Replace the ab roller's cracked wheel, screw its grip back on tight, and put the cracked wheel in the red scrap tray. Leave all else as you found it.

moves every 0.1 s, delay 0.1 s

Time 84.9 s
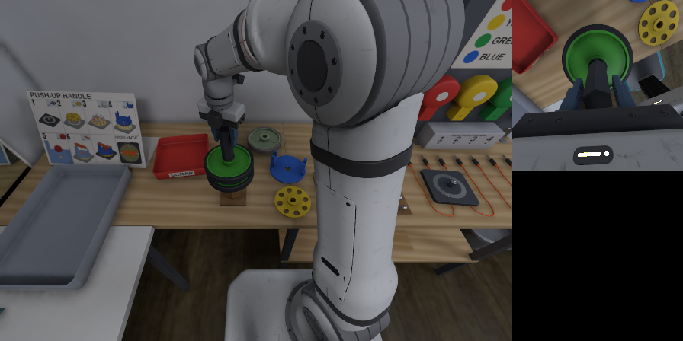C551 R479614368500600499594500465045e522518295

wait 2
R500499500500500500460
R500499500500500500460
R500500500500500500460
hold
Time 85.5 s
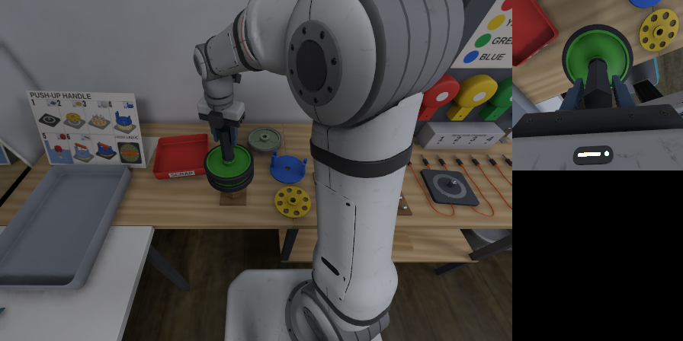C551 R479614368500600499595500469040e522518295

R500500499500500500465
hold
R500500500500504500500
R500500500500523500500
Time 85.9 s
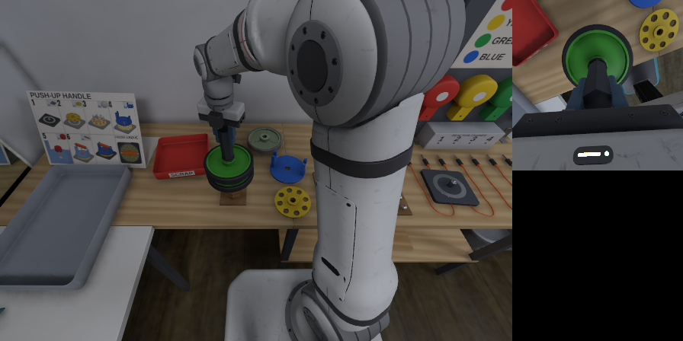C551 R479614368500600499595500468032e522518294

R500500500500542500500
R500500500500552500500
R500500500500554500500
R500500500500554500500
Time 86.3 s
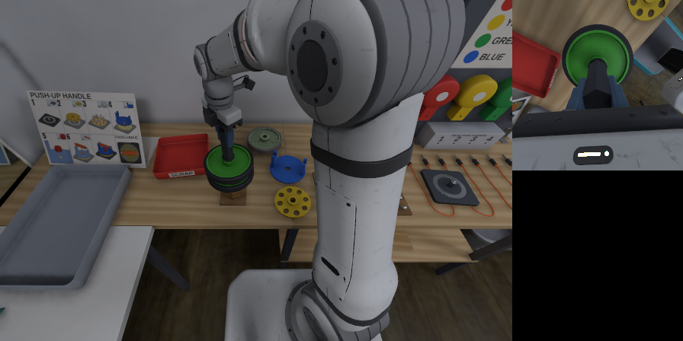C551 R479614368500600499550499413032e522518295

R500500500500554500500
R500500499500554500500
R500500499500554500500
R500500500500554500500
